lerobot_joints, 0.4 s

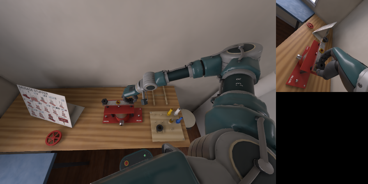R joints 90 56 -120 119 66 -26 8, 431 -84 278, 3 0 -100, 43 90 2, 28, tips 16 24 125, 24 67 125, 7 68 125, -10 41 56, -22 41 51. Torso joints 900. Base. Camera 119 -28 839, 53 -18 -83, -33 -94 0
{"j1.pos": 89.6, "j2.pos": 56.0, "j3.pos": -120.3, "j4.pos": 119.4, "j5.pos": 66.1, "j6.pos": -26.2, "j7.pos": 8.0, "grip.pos": 30, "thumb_x.pos": 15.8, "thumb_y.pos": 24.2, "thumb_z.pos": 124.5, "index_x.pos": 23.7, "index_y.pos": 66.7, "index_z.pos": 125.2, "middle_x.pos": 6.7, "middle_y.pos": 68.5, "middle_z.pos": 125.2, "ring_x.pos": -9.8, "ring_y.pos": 41.2, "ring_z.pos": 56.3, "little_x.pos": -21.6, "little_y.pos": 41.3, "little_z.pos": 51.0, "t1.pos": 899.9, "forward.pos": 0.0, "left.pos": 0.0, "turn_left.pos": 0.0}

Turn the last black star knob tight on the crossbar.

{"j1.pos": 72.4, "j2.pos": 56.1, "j3.pos": -103.4, "j4.pos": 127.5, "j5.pos": 29.6, "j6.pos": -52.4, "j7.pos": 58.9, "grip.pos": 14, "thumb_x.pos": 15.1, "thumb_y.pos": 38.6, "thumb_z.pos": 121.4, "index_x.pos": 22.4, "index_y.pos": 61.9, "index_z.pos": 123.5, "middle_x.pos": 6.4, "middle_y.pos": 60.6, "middle_z.pos": 122.8, "ring_x.pos": -9.9, "ring_y.pos": 41.4, "ring_z.pos": 56.4, "little_x.pos": -21.2, "little_y.pos": 41.3, "little_z.pos": 50.9, "t1.pos": 899.7, "forward.pos": 0.0, "left.pos": 0.0, "turn_left.pos": 0.0}
